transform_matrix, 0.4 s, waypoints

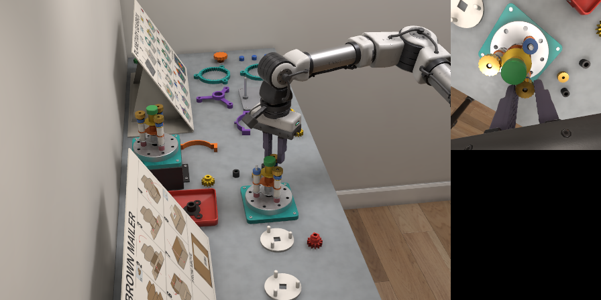R 656 -257 923, 0 0 -100, 76 -65 0, 24. Base. Camera 900 930 1740, -9 -83 -55, -99 12 -3
matrix: 0.650 0.760 -0.001 0.656 0.760 -0.650 0.001 -0.257 0.000 -0.001 -1.000 0.923; gripper: 0.024
base: 0.000 0.000 0.000

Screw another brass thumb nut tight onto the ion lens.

matrix: 0.970 0.242 -0.001 0.654 0.242 -0.970 0.002 -0.255 0.000 -0.002 -1.000 0.923; gripper: 0.039
base: 0.001 0.000 0.000
